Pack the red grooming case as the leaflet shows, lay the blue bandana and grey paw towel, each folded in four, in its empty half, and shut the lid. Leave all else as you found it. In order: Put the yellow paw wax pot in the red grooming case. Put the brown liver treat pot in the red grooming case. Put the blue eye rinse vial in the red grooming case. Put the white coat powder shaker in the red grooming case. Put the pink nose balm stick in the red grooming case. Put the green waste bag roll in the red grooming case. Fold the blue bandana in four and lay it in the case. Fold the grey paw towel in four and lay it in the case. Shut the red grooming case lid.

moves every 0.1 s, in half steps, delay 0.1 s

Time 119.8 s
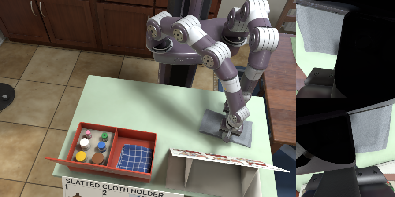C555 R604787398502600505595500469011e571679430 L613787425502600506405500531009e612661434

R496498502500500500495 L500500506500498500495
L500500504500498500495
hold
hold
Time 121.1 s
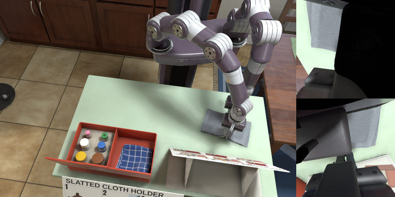C555 R603777398500600500595500469010e570670433 L613781426500600500405500531008e613655438

hold
hold
hold
hold
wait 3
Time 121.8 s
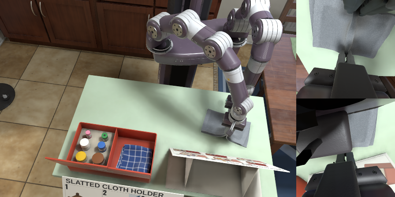C555 R603776398500600500595500469010e570669434 L613781425500600500405500531008e612655438

hold
R498488502 L500484502
R498478504 L498468502
R496466504500504500500 L498454500498502500500
R492456502498508500500 L498442498498508500500
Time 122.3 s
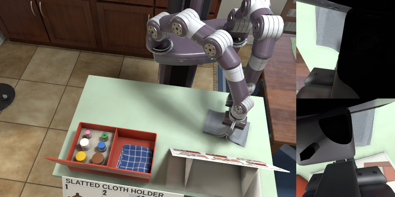C555 R603772398500600500595499468010e569666434 L613775425500600499405500532008e612650441

R484444501498516498500 L498432496498514500500
R478432501496524496500 L497426490494522500500
R472422501496530494500 L497422488492530500500
R466416502496534494500 L497416484492536498500
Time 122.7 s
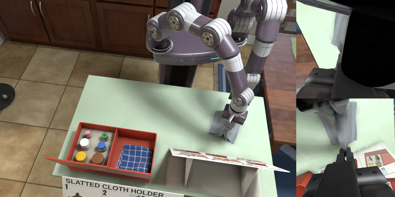C555 R599758398504600496588495453010e564653438 L613759423500600495412502547008e612636451

R462416502494538494500 L495416480492538498500
R460418500494540494500 L491418478492540498500
R454420500494540492500 L485422471490542496500
R446428499495540490500 L478430465488542495500
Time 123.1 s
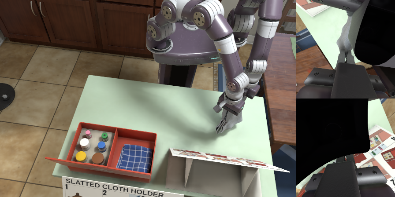C555 R592742398507599491573488432010e556641443 L611743419500599489426507567008e612628461

R438442499495542490500 L468442456486540495500
R432456497493540490500e451454526 L460458450486540495500e494494510
R428468494491538490500 L453470444484540497500e484502499
R430478494491536490500 L449478445484536497500e482506491
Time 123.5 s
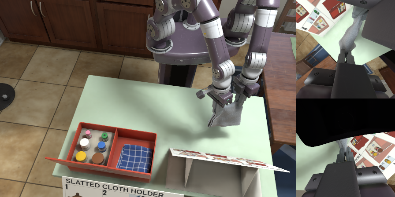C555 R576730398513597481544477413010e542627452 L603731407498598478454518587008e609624466

R448486497494526494500 L460486460488526497500e486506491
R470490498496514498500 L477492477492514500500e492504494
R488494499498506500500 L490498492496506500500e496502496
Le498500498
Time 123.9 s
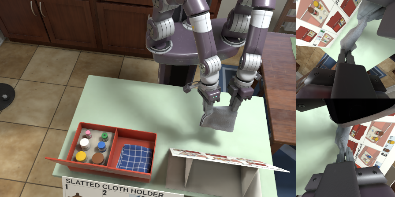C555 R568728397513596476532473409010e537625455 L596729401496596473465524591008e607625465

L502498502
hold
hold
hold
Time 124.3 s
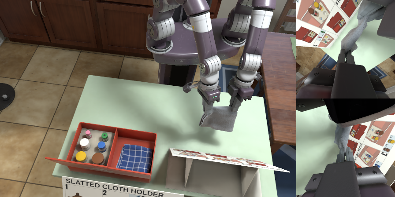C555 R568728397513596476532473409010e537625455 L597729401496596473465524591008e607624465

hold
L502498500
hold
hold
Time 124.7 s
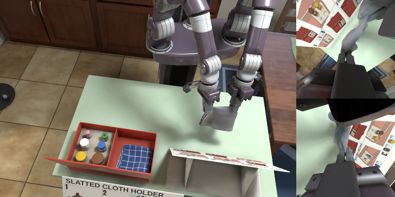C555 R568728397513596476532473409010e537625455 L597729400496596473465524591008e607625465

hold
hold
hold
B500497498
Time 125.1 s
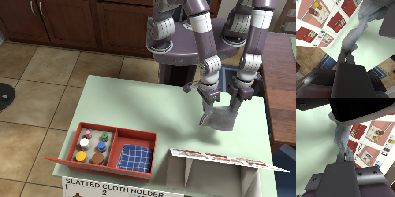C555 R568728397513596476532473409010e537625455 L597729400496596473465524591008e607625465

B501489493
B503476484
B504463475
B505452468
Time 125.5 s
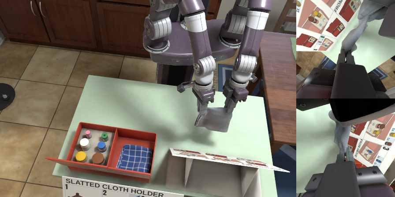C555 R555728394512596475528473408010e525625453 L584729397494596473469524592008e595625460

L490498501500502498500 B505444462
L496498504 B505441460
B505439458
B505442460
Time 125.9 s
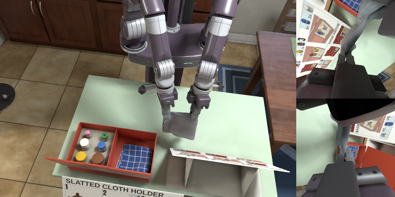C555 R515728390509596474516473405009e494625453 L543729389492596474481524595008e564624451

B504446463
B504454469
B504464476
B502477484
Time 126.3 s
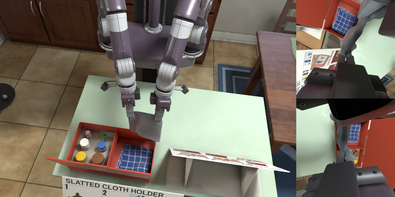C555 R482728391507596473507473404008e468625455 L511729387490596475491524597008e539624446

B501490493
hold
hold
R500500502500502500500
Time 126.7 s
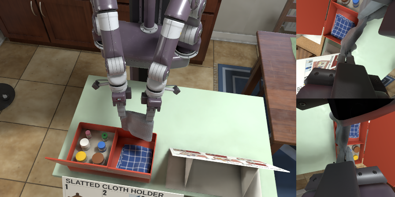C555 R481728391506596473506473404008e466625455 L509729387488596475491524597008e536624446

hold
R494498502
hold
hold
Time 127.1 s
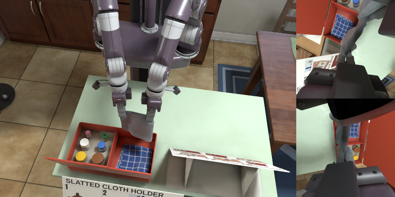C555 R479728391506596473505473404008e465625455 L508729387489596475492524597008e535625446

hold
hold
hold
hold
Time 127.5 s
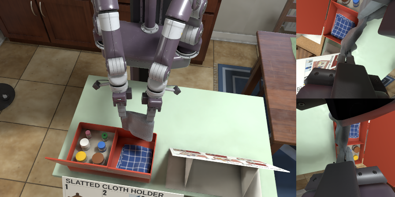C555 R480728391506596473506473404008e465625455 L508729387489596475492524597008e535625446

hold
hold
hold
hold
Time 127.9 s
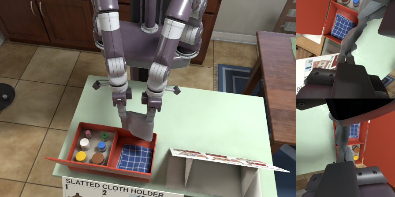C555 R480728391506596473506473404008e465625455 L508729387489596475492524597008e535625446

hold
hold
hold
hold
R495498480496502500500 L495498478496502502500
